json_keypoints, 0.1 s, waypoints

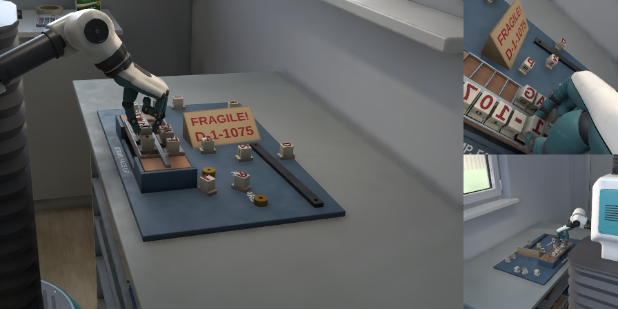R 377 -311 95, 0 0 -100, 100 -4 0, 10, tips 15 27 124, 16 60 126, 7 45 63, -10 43 56, -22 42 51. Base. Camera 153 -1426 548, 31 86 -41, 95 -32 5
{"arm": {"points": [376.7, -311.1, 215.4, 361.5, -310.2, 95.4, 391.9, -311.3, 95.4], "thumb": [15.3, 26.8, 124.1], "index": [15.5, 59.9, 125.5], "middle": [6.9, 44.6, 63.2], "ring": [-10.3, 42.6, 55.7], "little": [-21.9, 41.9, 51.0]}, "base": [0.0, 0.0, 0.000]}

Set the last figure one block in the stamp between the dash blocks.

{"arm": {"points": [376.1, -312.4, 209.7, 366.2, -311.7, 89.7, 386.2, -312.4, 89.7], "thumb": [16.1, 40.3, 120.6], "index": [17.7, 45.4, 120.1], "middle": [6.8, 44.6, 63.1], "ring": [-9.7, 41.4, 56.4], "little": [-21.2, 41.0, 51.9]}, "base": [0.0, 0.3, 0.000]}
